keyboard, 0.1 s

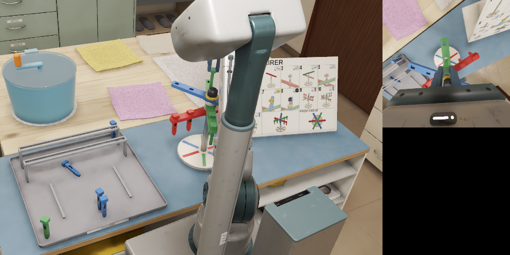R 156 764 1353, 0 100 1, 100 0 1, 17. Base. Camera 1901, 6 60 80, 99 -10 0

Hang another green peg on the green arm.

> f4 x17
